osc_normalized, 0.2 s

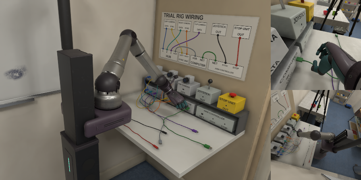R 617 -40 77, 48 -5 -87, -12 -99 0, 11, tips 17 28 106, 18 66 108, 6 44 74, -10 40 66, -22 39 60. Base. Camera -447 -806 683, 60 71 -36, 77 -64 4

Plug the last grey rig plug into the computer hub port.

[-0.157, -0.039, 0.022, 0.004, -0.017, -0.222, 0.66, -0.001, -0.040, 0.000, -0.006, 0.038, 0.000, 0.000, 0.000, 0.000, 0.000, 0.000, 0.000, 0.000, 0.000, 0.000, 0.000, 0.000, 0.000]
